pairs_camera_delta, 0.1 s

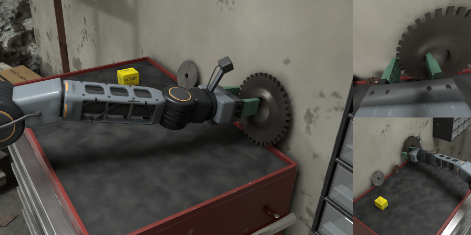R 155 -40 928, 84 -10 54, 52 45 -73, 58. Camera 525, 2 -86 -52

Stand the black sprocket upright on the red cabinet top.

position x=+2 y=+0 z=+1 rotation rx=-0.3 ry=+0.2 rz=-0.4 grip=-10
